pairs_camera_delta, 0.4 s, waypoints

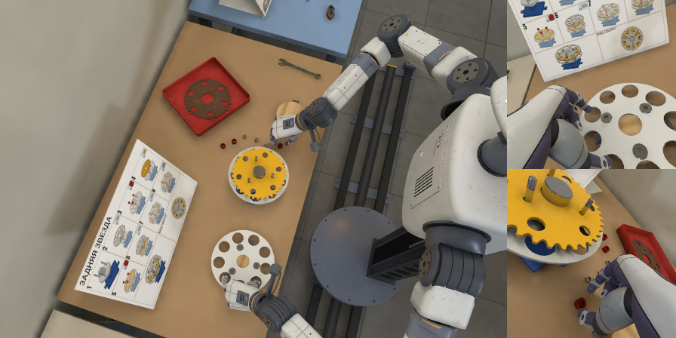R 94 -90 1407, -4 34 94, -100 -2 -3, 15, tips 15 26 124, 15 68 126, 6 44 74, -10 41 67, -22 39 60. L -39 331 1215, 1 0 100, 99 13 -1, 49, tips 15 -3 124, 15 -90 125, 6 -43 74, -10 -40 66, -22 -39 59. Base. Camera 1321, 4 -35 -94

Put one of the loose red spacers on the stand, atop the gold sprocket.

R: position x=+0 y=+0 z=+0 grip=-1 thumb thumb_x=+0 thumb_y=+0 thumb_z=+0 index index_x=+0 index_y=+0 index_z=+0 middle middle_x=-1 middle_y=+0 middle_z=+0 ring ring_x=+0 ring_y=+1 ring_z=+0 little little_x=+1 little_y=+0 little_z=+0 | L: position x=+0 y=+4 z=+10 rotation rx=-0.2 ry=-0.1 rz=-0.1 grip=+1 thumb thumb_x=+0 thumb_y=+0 thumb_z=+0 index index_x=+0 index_y=+0 index_z=+0 middle middle_x=+0 middle_y=+0 middle_z=-1 ring ring_x=+0 ring_y=+0 ring_z=+0 little little_x=+0 little_y=+0 little_z=+0 | base forward=+0 left=+0 turn_left=+0.0
